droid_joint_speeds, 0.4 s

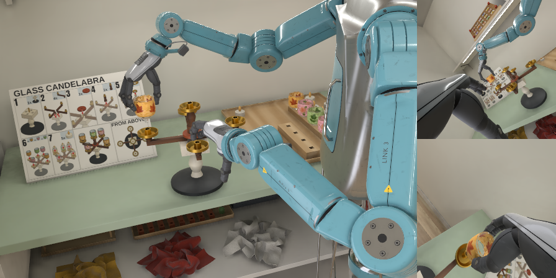R joints 57 15 -26 72 42 -80 -12, 619 -155 273, 0 -1 -100, 82 57 0, 50, tips 15 13 124, 24 78 125, 7 78 125. L joints 4 46 -24 134 45 -35 -2, 389 107 254, 38 -42 -83, -55 61 -56, 96, tips 15 12 123, 21 -106 124, 4 -106 125. Torso joints 418. Base. Camera 195 1049 763, 18 -88 -44, -98 -17 -8

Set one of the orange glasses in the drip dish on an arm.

[0.00, -0.01, 0.00, -0.03, -0.01, 0.02, -0.01, 0.63, 0.000, 0.000, 0.000, 0.000, 0.000, 0.000, 0.000, 0.000, 0.000, 0.00, 0.00, 0.00, 0.00, 0.00, 0.00, 0.00, 0.00, 0.000, 0.000, 0.000, 0.000, 0.000, 0.000, 0.000, 0.000, 0.000, 0.000, 0.000, 0.000, 0.000]
